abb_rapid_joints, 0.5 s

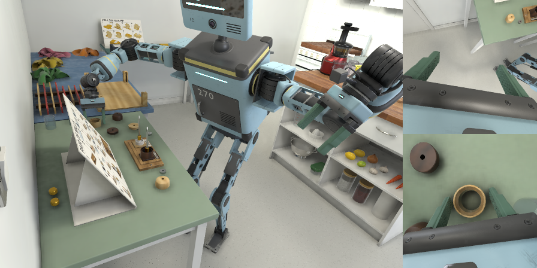R joints 107 86 -103 96 -64 52 -65, 447 -468 18, 23 43 -87, 87 -49 -1, 71. L joints 117 67 -40 69 96 -115 -40, 497 527 390, 33 -39 -86, -76 -65 0, 110. Torso joints 403. Base. Camera 1127 622 678, -73 -48 -49, -60 80 11
T_ROB_R: MoveAbsJ [107.4,85.9,-103.2,95.9,-64.2,51.8,-65.0], vmax, fine, tool0;
T_ROB_R: g_MoveTo 71.0;
T_ROB_L: MoveAbsJ [116.9,67.1,-40.1,69.3,95.5,-115.2,-40.3], vmax, fine, tool0;
T_ROB_L: g_MoveTo 110.0;
Set_torso [403.0];
Set_base [0.0,0.0,0.0];

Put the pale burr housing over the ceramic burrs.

T_ROB_R: g_MoveTo 42.8;
